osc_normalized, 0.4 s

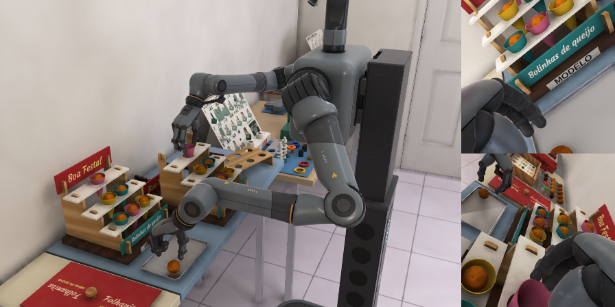R 509 66 212, 0 1 -100, 19 98 1, 43, tips 16 17 123, 26 76 124, 6 77 125, -13 41 61. L 347 445 69, 0 -1 -100, -100 -3 0, 46, tips 17 -16 124, 26 -78 125, 6 -78 125, -13 -40 67. Base. Camera -256 1287 837, 40 -81 -42, -90 -44 -1

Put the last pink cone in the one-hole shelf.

[0.003, 0.002, -0.074, 0.000, 0.000, 0.000, 0.12, -0.003, -0.026, 0.003, 0.000, 0.014, 0.000, 0.000, 0.007, 0.001, 0.000, 0.000, 0.000, 0.000, 0.000, 0.000, 0.000, 0.000, 0.000, 0.04, 0.000, 0.000, 0.000, 0.000, 0.000, 0.000, 0.000, 0.000, 0.000, 0.000, 0.000, 0.000, 0.000, 0.000, 0.000]
